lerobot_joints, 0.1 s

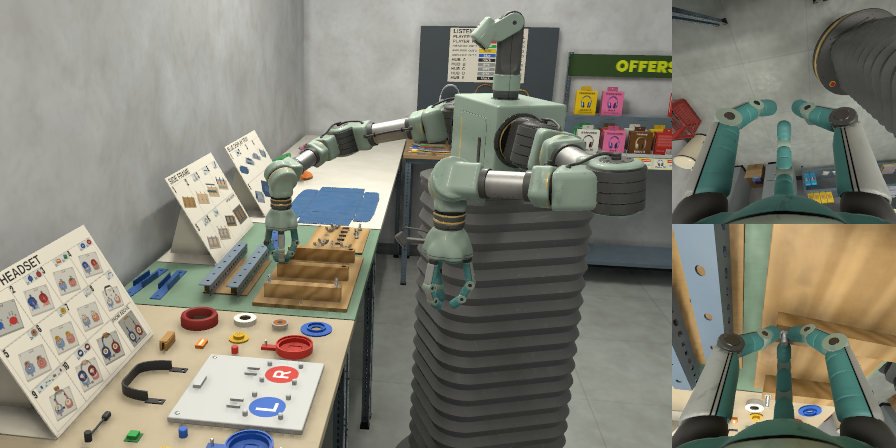R joints 74 38 -92 81 -128 91 55, 551 -252 54, 0 0 -100, -79 61 0, 12, tips 0 -14 146, 11 7 146, -12 7 146. L joints 100 87 -105 131 -125 103 -78, 315 411 187, 0 0 -100, 0 -100 0, 21, tips 0 19 146, 16 -9 147, -16 -9 147. Torso joints 434. Base. Camera 769 1544 702, -20 -94 -29, -98 20 1
{"right_j1.pos": 74.3, "right_j2.pos": 38.3, "right_j3.pos": -92.3, "right_j4.pos": 81.1, "right_j5.pos": -127.6, "right_j6.pos": 90.8, "right_j7.pos": 55.1, "right_grip.pos": 8, "right_thumb_x.pos": 0.0, "right_thumb_y.pos": -13.8, "right_thumb_z.pos": 146.5, "right_index_x.pos": 11.5, "right_index_y.pos": 6.8, "right_index_z.pos": 145.7, "right_middle_x.pos": -12.2, "right_middle_y.pos": 7.1, "right_middle_z.pos": 145.9, "left_j1.pos": 100.3, "left_j2.pos": 86.8, "left_j3.pos": -105.5, "left_j4.pos": 130.5, "left_j5.pos": -125.4, "left_j6.pos": 103.4, "left_j7.pos": -78.5, "left_grip.pos": 15, "left_thumb_x.pos": 0.0, "left_thumb_y.pos": 19.0, "left_thumb_z.pos": 146.5, "left_index_x.pos": 15.9, "left_index_y.pos": -9.1, "left_index_z.pos": 146.5, "left_middle_x.pos": -15.9, "left_middle_y.pos": -9.0, "left_middle_z.pos": 146.6, "t1.pos": 434.0, "forward.pos": 0.0, "left.pos": 0.0, "turn_left.pos": 0.0}

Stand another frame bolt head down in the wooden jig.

{"right_j1.pos": 76.0, "right_j2.pos": 39.0, "right_j3.pos": -92.4, "right_j4.pos": 82.7, "right_j5.pos": -127.3, "right_j6.pos": 92.5, "right_j7.pos": 55.1, "right_grip.pos": 16, "right_thumb_x.pos": 0.0, "right_thumb_y.pos": -17.8, "right_thumb_z.pos": 146.5, "right_index_x.pos": 18.5, "right_index_y.pos": 10.8, "right_index_z.pos": 146.7, "right_middle_x.pos": -17.1, "right_middle_y.pos": 9.5, "right_middle_z.pos": 146.9, "left_j1.pos": 100.3, "left_j2.pos": 86.8, "left_j3.pos": -105.5, "left_j4.pos": 130.6, "left_j5.pos": -125.4, "left_j6.pos": 103.4, "left_j7.pos": -78.5, "left_grip.pos": 15, "left_thumb_x.pos": 0.0, "left_thumb_y.pos": 19.4, "left_thumb_z.pos": 147.2, "left_index_x.pos": 16.3, "left_index_y.pos": -9.2, "left_index_z.pos": 146.7, "left_middle_x.pos": -16.3, "left_middle_y.pos": -9.1, "left_middle_z.pos": 146.7, "t1.pos": 434.0, "forward.pos": 0.1, "left.pos": 0.1, "turn_left.pos": 0.0}
